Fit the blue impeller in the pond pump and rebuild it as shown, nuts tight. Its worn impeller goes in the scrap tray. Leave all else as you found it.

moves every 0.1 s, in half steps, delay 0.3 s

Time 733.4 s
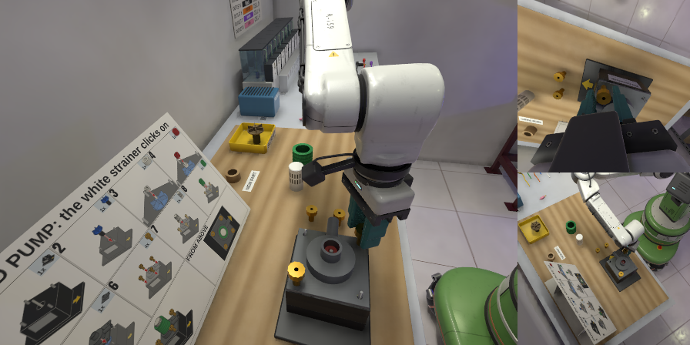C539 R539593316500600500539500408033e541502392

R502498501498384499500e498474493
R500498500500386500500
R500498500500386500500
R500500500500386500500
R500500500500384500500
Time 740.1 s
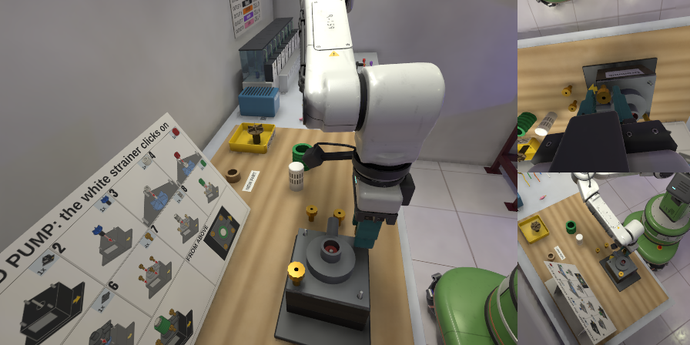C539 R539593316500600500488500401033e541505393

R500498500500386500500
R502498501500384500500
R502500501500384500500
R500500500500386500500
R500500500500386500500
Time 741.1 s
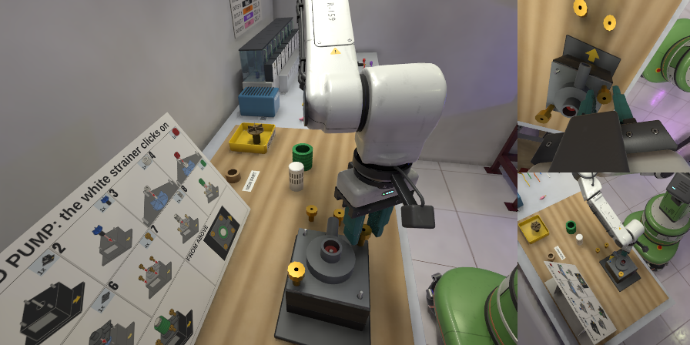C539 R539593316500600500588500547033e539494388

R500498500500386500500
R500500500500386500500
R500500500500384500500
R500500500500384500500
R502500501500386500500
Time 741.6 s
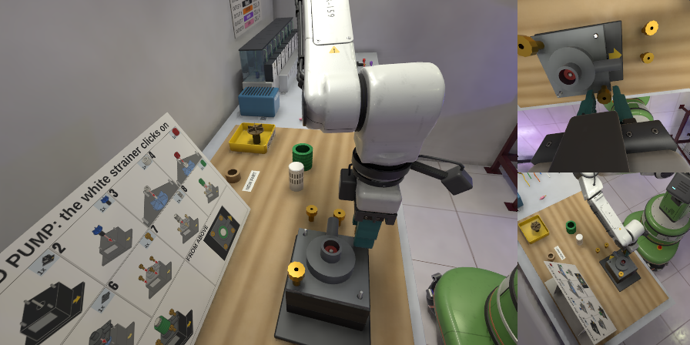C539 R539593316500600500503500600033e539491386

R503500499500410500500
R500498500500454500500
R500498500
hold
R500500500500500500478
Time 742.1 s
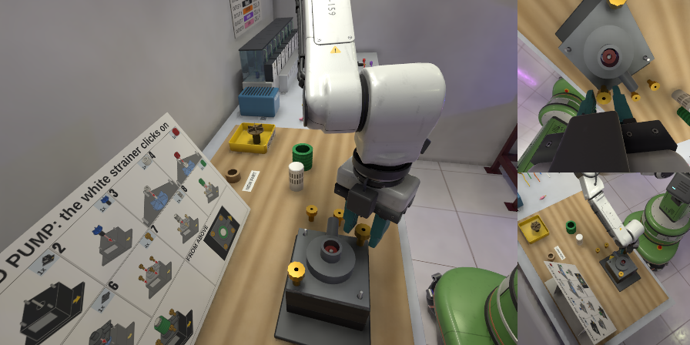C539 R539593316500600500423500563033e538489385

hold
hold
hold
hold
hold
hold
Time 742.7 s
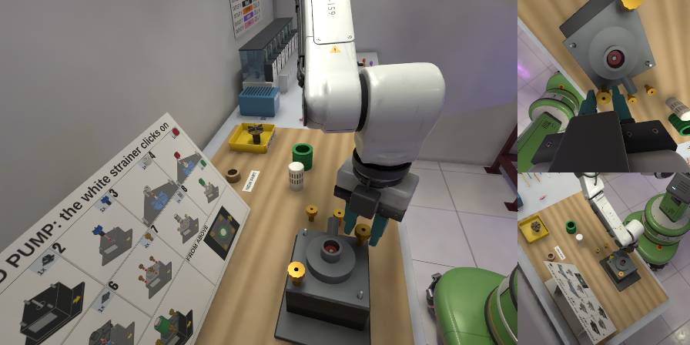C539 R539593316500600500421500562025e538489385

hold
R500498500500526500500
R500500500500570500500
R500500500500602500500
R500498500500612500500
R500498500500614500500
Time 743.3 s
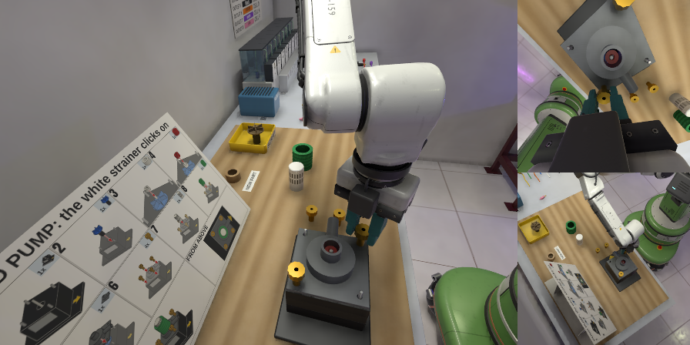C539 R539593316500600500437500578025e539490385

R500500500500616500500
R500500500500616500500
R500500500500614500500e501508503
R500500500500614500500
R500500500500616500500
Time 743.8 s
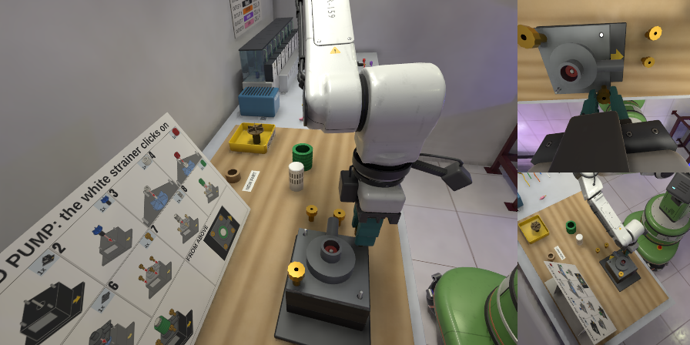C539 R539593316500600500535500594025e539493387

R500498500500616500500
R500500500500614500500
R500500500500614500500
R500500500500616500500
R500500500500616500500
